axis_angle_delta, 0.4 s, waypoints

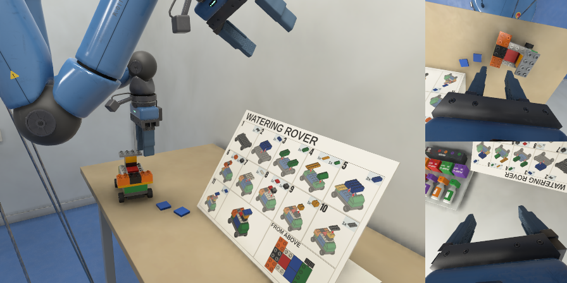R 550 -249 456, 81 -6 -58, -25 86 -44, 94. L 363 57 153, 0 0 -100, -23 97 0, 42. Base. Camera 293 -762 449, 29 90 -32, 95 -30 3

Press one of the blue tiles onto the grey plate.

right position: 0.0 0.0 0.0
left position: 5.6 -8.0 -3.4; rotation: -0.01 -0.01 1.00 10.3
base: 0.0 0.0 0.0
